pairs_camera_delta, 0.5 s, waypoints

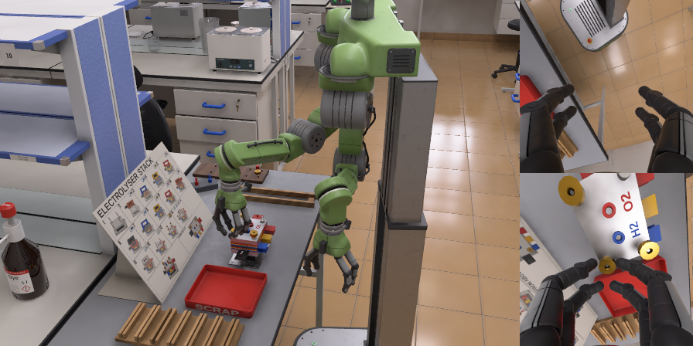R -86 178 1690, 0 90 44, 79 27 -55, 26, tips 19 -20 146, 18 22 146, -18 12 143, -18 -12 143. L 187 274 1468, 4 88 48, 79 27 -56, 93, tips 18 54 147, 18 -54 147, -18 -55 146, -18 55 147. Base. Camera 1076, -4 -88 -48

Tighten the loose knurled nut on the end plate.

R: position x=-5 y=+0 z=-4 rotation rx=-0.6 ry=+9.0 rz=+5.2 grip=-1 thumb thumb_x=+0 thumb_y=+0 thumb_z=+0 index index_x=+0 index_y=-1 index_z=+0 middle middle_x=+0 middle_y=+9 middle_z=+3 ring ring_x=+0 ring_y=-8 ring_z=+3 | L: position x=+0 y=+0 z=+0 rotation rx=-0.1 ry=+0.0 rz=+0.0 grip=+1 thumb thumb_x=+0 thumb_y=+0 thumb_z=+0 index index_x=+0 index_y=-1 index_z=+0 middle middle_x=+0 middle_y=-1 middle_z=+0 ring ring_x=+0 ring_y=+1 ring_z=+0 | base forward=+0 left=+0 turn_left=+0.0
